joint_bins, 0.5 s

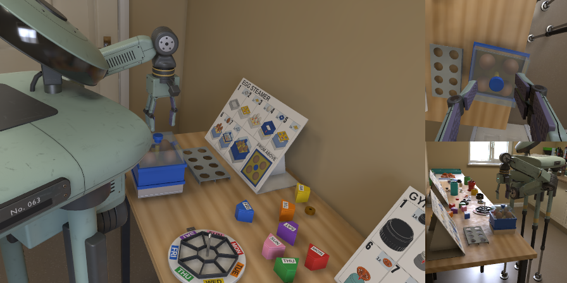R joints -80 112 58 106 57 112 73, 587 132 236, 0 0 -100, -93 38 0, 60. Torso joints 618. Base. Camera -186 -543 716, 75 47 -46, 57 -81 11

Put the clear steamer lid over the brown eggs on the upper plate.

148 139 112 146 104 123 79 128 128 128 128 128
